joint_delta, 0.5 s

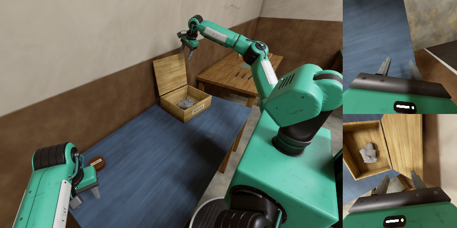R joints 133 46 -117 61 -75 90 -67, 708 -481 1148, 34 -7 -94, 92 -20 35, 62. L joints 130 70 -117 109 -74 96 -170, 502 414 952, -1 -1 -100, 45 89 -2, 50. Torso joints 464. Base. Camera 139 441 1473, 48 -64 -61, -81 -59 -1

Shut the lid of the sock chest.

R471451516349481463408500 L501501500501500500500500 B500500500
